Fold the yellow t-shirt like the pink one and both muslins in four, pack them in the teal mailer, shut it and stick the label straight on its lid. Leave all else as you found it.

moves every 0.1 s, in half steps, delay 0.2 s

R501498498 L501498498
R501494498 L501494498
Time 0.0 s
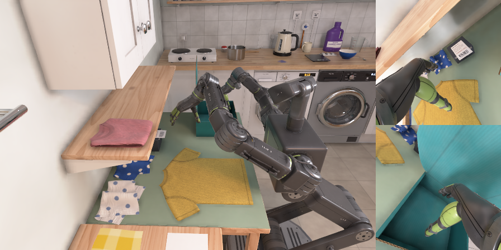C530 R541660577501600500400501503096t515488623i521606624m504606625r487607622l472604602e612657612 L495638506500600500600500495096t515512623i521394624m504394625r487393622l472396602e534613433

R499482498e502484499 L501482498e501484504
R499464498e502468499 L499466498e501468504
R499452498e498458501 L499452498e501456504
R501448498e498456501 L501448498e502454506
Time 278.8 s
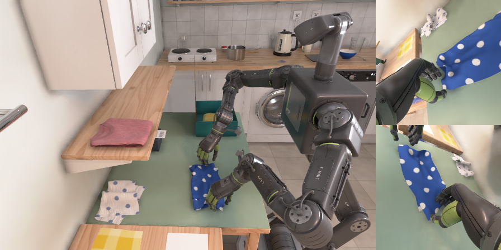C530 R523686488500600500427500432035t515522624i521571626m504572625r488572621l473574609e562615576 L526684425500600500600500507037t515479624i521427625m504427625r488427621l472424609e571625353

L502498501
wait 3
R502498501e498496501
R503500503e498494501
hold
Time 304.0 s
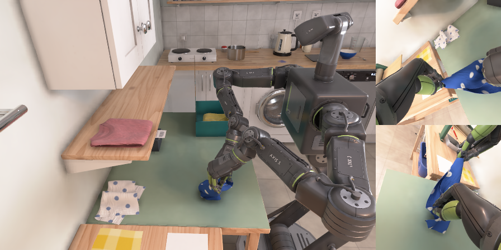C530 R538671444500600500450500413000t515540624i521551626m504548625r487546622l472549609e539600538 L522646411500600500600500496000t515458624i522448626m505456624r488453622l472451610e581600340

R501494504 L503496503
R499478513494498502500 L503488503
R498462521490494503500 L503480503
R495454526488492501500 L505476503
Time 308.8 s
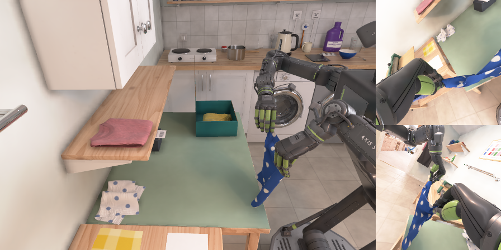C530 R576621452498587450478451416000t515540624i521551626m504548625r487546622l472549609e609587567 L571621401500600500600500495000t515458624i522447626m505456624r488453622l472451610e625592331

hold
hold
L499498502
L502498501
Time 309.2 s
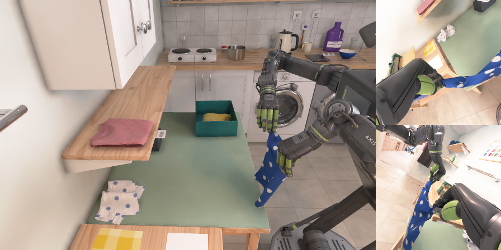C530 R577620452497587450478451416000t515540624i521551626m504548625r487546622l472549609e609587567 L572621400500600500600500495000t515458624i522447626m505456624r488453622l472451610e625592330

hold
hold
hold
hold
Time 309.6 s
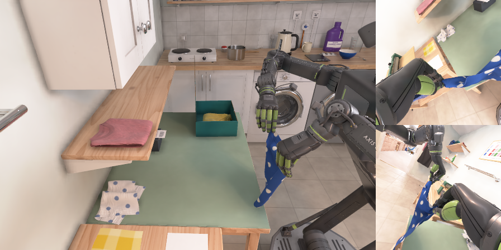C530 R577620452498587450478451416000t515540624i521551626m504548625r487546622l472549609e609587567 L572621400500600500600500495000t515458624i522447626m505456624r488453622l472451610e626592330

hold
hold
hold
hold
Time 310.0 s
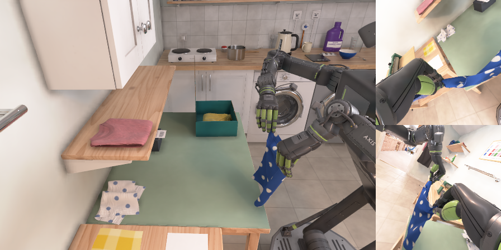C530 R577620452498587450478451416000t515540624i521551626m504548625r487546622l472549609e609587567 L572621400500600500600500495000t515458624i522447626m505456624r488453622l472451610e626592330

hold
hold
hold
hold
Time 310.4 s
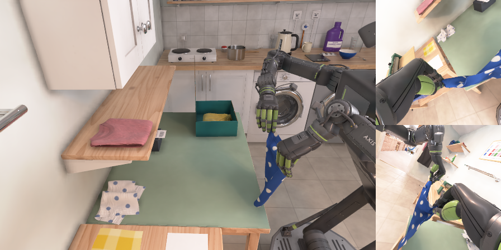C530 R577620452498587450478451416000t515540624i521551626m504548625r487546622l472549609e609587567 L572621400500600500600500495000t515458624i522447626m505456624r488453622l472451610e625592330

hold
hold
hold
hold
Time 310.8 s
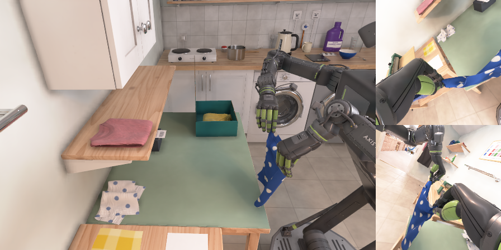C530 R577620452498587450478451416000t515540624i521551626m504548625r487546622l472549609e609587567 L572621400500600500600500495000t515458624i522447626m505456624r488453622l472451610e625592330

hold
hold
hold
hold
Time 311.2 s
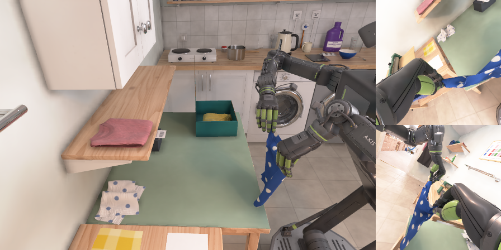C530 R577620452498587450478451416000t515540624i521551626m504548625r487546622l472549609e609587567 L572621400500600500600500495000t515458624i522447626m505456624r488453622l472451610e625592330

hold
hold
hold
hold
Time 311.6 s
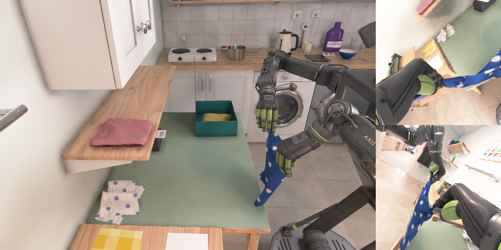C530 R577620452498587450478451416000t515540624i521551626m504548625r487546622l472549609e609587567 L572621400500600500600500495000t515458624i522447626m505456624r488453622l472451610e625592330

R519504503 L516504500499500496500
R535510505 L531510500499500490500
R541510506498498501500 L537512500501498487500
R538512504 L535512499499498490500
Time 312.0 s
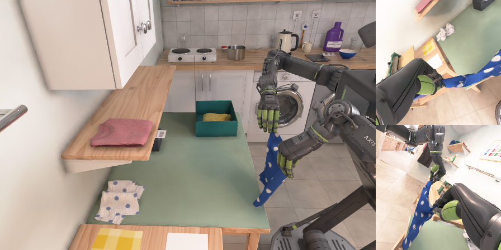C530 R579621452498587450478451416000t515540624i521551626m504548625r487546622l472549609e609587568 L574622400502600500600498495000t515458624i522447626m505456624r488453622l472451610e626592330

R524524504500498500500 L522522498500500492500
R509534504 L511534501
R504540501 L504538501499500496500
R502538501e495508495 L502538499
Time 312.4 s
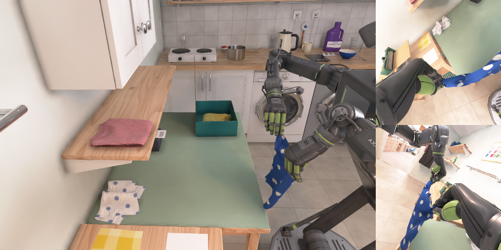C530 R586625453498586450479451416000t515540624i521551626m504548625r487546622l472549609e612587570 L580626400509600500599491496000t515458624i522447626m505456624r488453622l472451610e628593329

R505540503e498506499 L504538501499500498500
R505538503e498514499 L506538500499500498500e508512500
R507538502e498522501 L506536500499500498500
R502534501e495518497 L502534501499500498500e502506499
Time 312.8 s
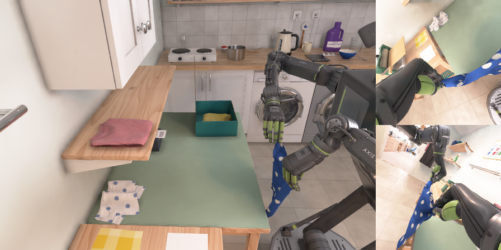C530 R586635453499586450479451416000t515540624i521551626m504548625r487546622l472549609e611590569 L580636400512599499599488496000t515457624i522447626m505456624r488453622l472451610e629596329

R499538502e495526497 L498536501
R490528503e498528499 L490526501e498502501
R481522505e501540502 L482520501e493508504
R470508504e499540496 L472508503501500502500
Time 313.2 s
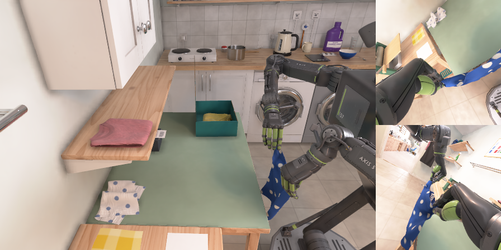C530 R586642453498586450479450416000t515540624i521551626m504548625r487546622l472549609e610594569 L580643400513599499599487496000t515457624i522447626m505456624r488453622l472451610e630598329

R464504504e496532493 L466504503501500504500
R464504504e495532491 L463504502500500506500
R464504504e495530491 L463504502
R464504504500502500500e492524488 L466504503499500504500
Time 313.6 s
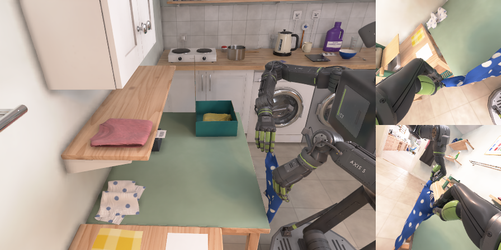C530 R579645454498586450480450416000t515540624i521551626m504548625r487546622l472549609e610602568 L573646400512599500599488496000t515457624i522447626m505456624r488453622l472451610e627599330

R464504504 L466504503500500506500
R464504504 L465504501
R464504504 L466506503501500504500
R464506504 L464506504501500504500
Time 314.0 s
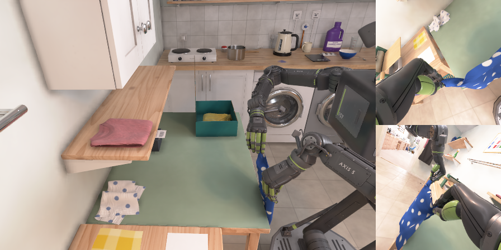C530 R570646454498586450479450416000t515540624i521551626m504548625r487546622l472549609e609607566 L565647400508600499600492496000t515458624i522447626m505456624r488453622l472451610e623600332

R464506504 L464506504499500504500
R464506504 L463504502500500506500
R464504504 L465504501
R464504504 L466504503501500504500
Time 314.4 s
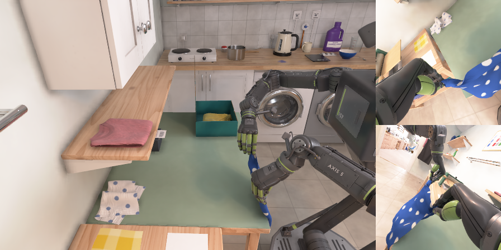C530 R561648455498586450479450416000t515540624i521551626m504548625r487546622l472549609e607612563 L556649401506600499600494496000t515458624i522447626m505456624r488453622l472451610e619602334

R464506504 L464506504499500504500
R464508504 L463506502500500506500
R463506502e483504476 L465506501
R464506504 L466506503501500504500
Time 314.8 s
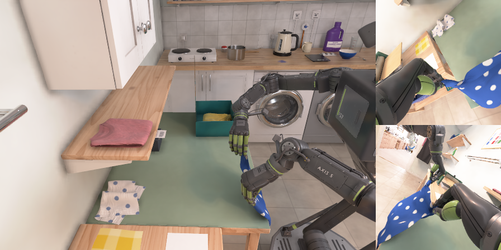C530 R553650455498586450479450416000t515540624i521551626m504548625r487546622l472549609e605615559 L548651401503600499600497496000t515458624i522447626m505456624r488453622l472451610e616603336

R466508503 L466508503
R466512503 L466512503499500502500
R468514503 L466514503
R468516505 L468516503501500502500
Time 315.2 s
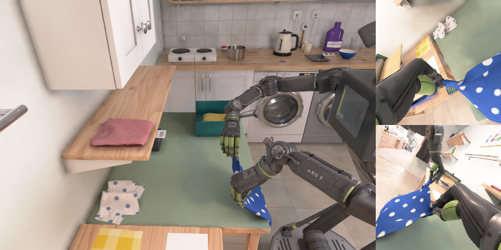C530 R544652455498586450479450416000t515540624i521551626m504548625r487546622l472549609e602617554 L539653401501600500600499496000t515458624i522447626m505456624r488453622l472451610e612605339

R468516505 L467516501e481500515
R468516503 L468514503e480502518
R468516503502500499500 L468514503
R470514504 L472514503
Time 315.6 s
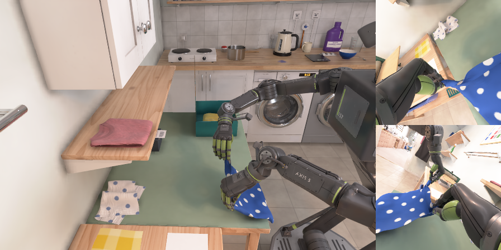C530 R537656455498586450479450416000t515540624i521551626m504548625r487546622l472549609e599620548 L531657401500600500600500496000t515458624i522447626m505456624r488453622l472451610e608606342

R484508502 L484508500
R496502501
L502496501
hold
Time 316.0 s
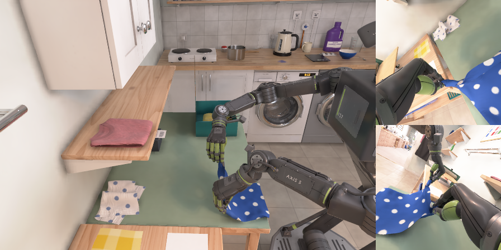C530 R531659456498587450479451415000t515540624i521551626m504548625r487546622l472549609e597622542 L526660402500600500600500496000t515458624i522447626m505456624r488453622l472451610e605608346

hold
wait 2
L502498501
hold
R502496501
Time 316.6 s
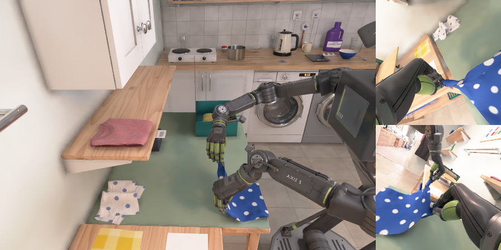C530 R531659456498587450479451415000t515540624i521551626m504548625r487546622l472549609e597622542 L526659402500600500600500496000t515458624i522447626m505456624r488453622l472451610e605608346

hold
R502496501
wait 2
R515480500 L513480501500496500500
R527462499498500501500 L525462500500490500500
R531454500e505478528 L531454500500488500500
R531456498e502474522 L531458500498490501500
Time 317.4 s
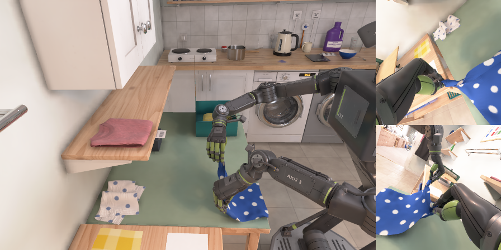C530 R532657455498587450479451415000t515540624i521551626m504548625r487546622l472549609e597621543 L527658402500600500600500497000t515458624i522447626m505456624r488453622l472451610e606607345

R529456498e504474522 L527458499498490501500
R527458499 L527458499500488500500
R526458497 L527456499500488500500
R528456497 L529458498499490498500
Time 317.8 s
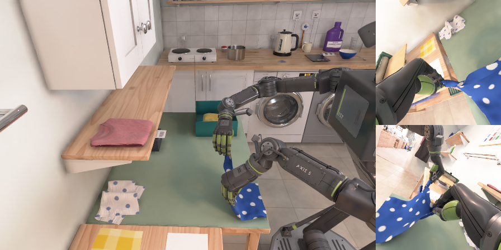C530 R538648455498586450479451416000t515540624i521551626m504548625r487546622l472549609e598615550 L533649401500600499600500506000t515458624i522447626m505456624r488453622l472451610e607604343

R534460495 L532462497498490499500
R538464494 L536464494496488499500
R539466491 L538468494495488497500
R539466491 L540468493495490495500e501480498
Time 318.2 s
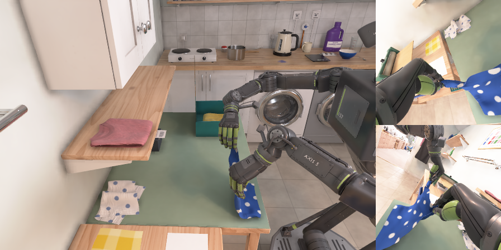C530 R544639454498587450479451416000t515540624i521551626m504548625r487546622l472549609e600610554 L539641400500600499599500514000t515457624i522447626m505456624r488453622l472451610e609601341

R539468491 L539470491493490496500e503478495
R541468491498498501500e506470515 L539468491493488498500
R541468489e506470513 L537468492495488497500
R539466491e505474509 L537466492495490497500
